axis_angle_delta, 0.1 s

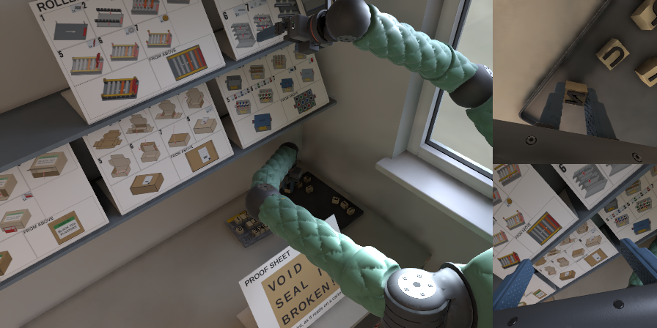R 590 440 945, 69 52 -51, 29 -84 -46, 110. L 981 325 35, 0 -1 -100, -55 -84 0, 25. Base. Camera -372 644 1442, 74 -8 -67, -15 -99 -5

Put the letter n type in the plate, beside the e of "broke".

right position: 0.0 0.0 0.0
left position: -0.2 0.1 2.4; rotation: -0.31 0.95 -0.05 0.1; gripper: 0.0
base: 0.0 0.0 0.0
